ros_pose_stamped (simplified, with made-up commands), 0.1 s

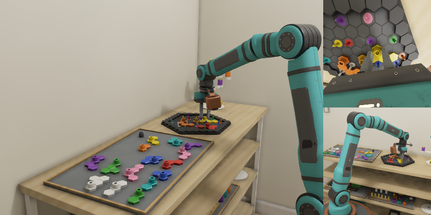R 510 -536 42, 0 0 -100, -94 -34 0, 26. Camera 433 1058 511, 18 -95 -26, -98 -19 0
pose: {position: {x: 0.5100, y: -0.5365, z: 0.0417}, orientation: {x: -0.819, y: 0.574, z: 0.000, w: 0.000}}
gripper: {position: 0.0255}

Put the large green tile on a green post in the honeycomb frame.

pose: {position: {x: 0.5171, y: -0.5207, z: 0.0641}, orientation: {x: -0.819, y: 0.574, z: 0.000, w: 0.001}}
